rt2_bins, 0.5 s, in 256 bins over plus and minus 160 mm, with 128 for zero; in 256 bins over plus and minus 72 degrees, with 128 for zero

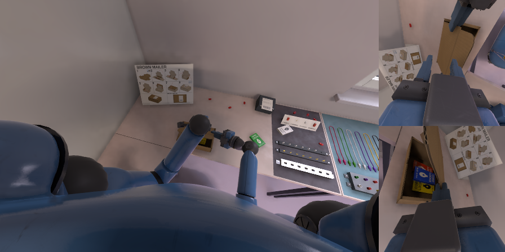R 479 -73 144, 47 78 -42, 67 0 75, 4. L 449 6 256, 50 -4 -87, -86 7 -50, 47. Base. Camera 96 10 852, 50 8 -86, 17 -99 0

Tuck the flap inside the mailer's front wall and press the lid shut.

0 128 128 128 128 128 128 254 114 120 92 128 135 128 129 128 128 128
